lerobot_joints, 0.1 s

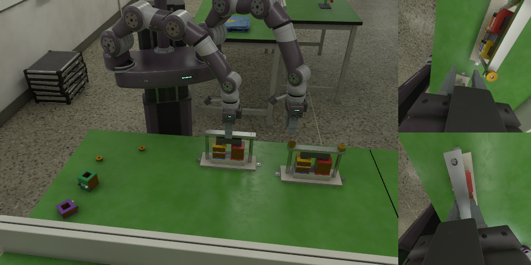R joints -55 48 35 58 0 40 -16, 335 209 154, 0 0 -100, 95 -32 0, 28. L joints 38 31 39 79 -1 30 41, 386 443 183, 0 1 -100, 98 -20 0, 39. Torso joints 866. Base. Camera 1422 -86 948, -81 13 -58, 17 98 -2
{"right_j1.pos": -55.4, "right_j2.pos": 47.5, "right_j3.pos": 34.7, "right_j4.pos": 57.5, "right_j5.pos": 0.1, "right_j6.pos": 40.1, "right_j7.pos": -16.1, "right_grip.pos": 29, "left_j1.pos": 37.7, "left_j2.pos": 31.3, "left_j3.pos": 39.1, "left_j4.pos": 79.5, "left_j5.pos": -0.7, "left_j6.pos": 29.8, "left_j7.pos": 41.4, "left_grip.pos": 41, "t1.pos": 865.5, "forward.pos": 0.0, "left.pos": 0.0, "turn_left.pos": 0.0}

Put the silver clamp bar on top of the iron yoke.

{"right_j1.pos": -55.5, "right_j2.pos": 48.3, "right_j3.pos": 34.5, "right_j4.pos": 57.1, "right_j5.pos": 0.0, "right_j6.pos": 40.2, "right_j7.pos": -16.3, "right_grip.pos": 19, "left_j1.pos": 37.7, "left_j2.pos": 31.3, "left_j3.pos": 39.1, "left_j4.pos": 79.5, "left_j5.pos": -0.7, "left_j6.pos": 29.8, "left_j7.pos": 41.4, "left_grip.pos": 41, "t1.pos": 865.6, "forward.pos": 0.1, "left.pos": 0.0, "turn_left.pos": 0.0}
